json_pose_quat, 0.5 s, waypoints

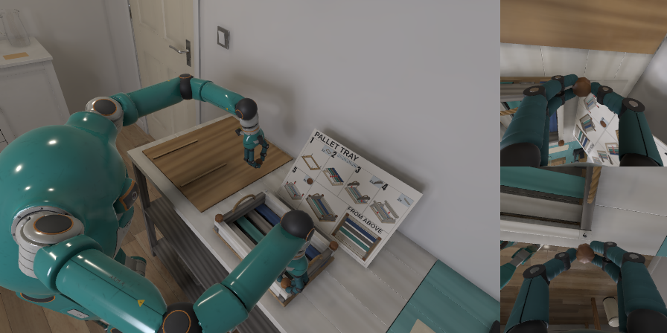R 585 -259 943, 7 -2 -100, 71 -71 6, 17, tips 0 -17 145, 12 17 146, -12 17 146. L 588 219 958, 30 -1 -95, 75 62 23, 16, tips 0 17 144, 12 -16 146, -12 -17 146. Base. Camera 363 -626 1683, 17 74 -66, 99 -13 10
{"right": {"position": [0.585, -0.259, 0.943], "rotation": [0.023, 0.923, 0.383, 0.028], "gripper": 0.017, "thumb": [0.000, -0.017, 0.145], "index": [0.012, 0.017, 0.146], "middle": [-0.012, 0.017, 0.146]}, "left": {"position": [0.588, 0.219, 0.958], "rotation": [0.137, 0.429, 0.891, 0.062], "gripper": 0.016, "thumb": [0.000, 0.017, 0.144], "index": [0.012, -0.016, 0.146], "middle": [-0.012, -0.017, 0.146]}, "base": [0.000, 0.000, 0.000]}

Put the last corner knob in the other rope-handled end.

{"right": {"position": [0.594, -0.256, 0.932], "rotation": [0.014, 0.924, 0.383, 0.007], "gripper": 0.002, "thumb": [0.000, -0.006, 0.141], "index": [0.012, 0.008, 0.143], "middle": [-0.012, 0.009, 0.144]}, "left": {"position": [0.599, 0.167, 0.947], "rotation": [0.068, 0.280, 0.958, 0.012], "gripper": 0.002, "thumb": [0.000, 0.001, 0.139], "index": [0.012, -0.005, 0.142], "middle": [-0.012, -0.005, 0.142]}}
